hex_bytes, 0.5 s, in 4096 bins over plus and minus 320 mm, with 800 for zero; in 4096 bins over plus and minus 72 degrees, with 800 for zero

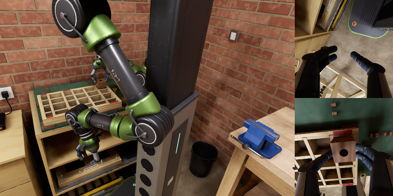R -280 546 1172, 2 100 1, 85 -2 53, 51, tips 0 -34 145, 12 34 146, -12 34 147. L -223 678 604, -18 98 10, 85 21 -49, 32, tips 0 25 145, 12 -24 146, -12 -24 146. Base. Camera 1513, 3 49 87, 100 -7 0

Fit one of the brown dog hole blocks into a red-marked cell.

8028038218137FB80DB66800800800800800800800800800800800800800800800BE4800800800800800800800800800800800800
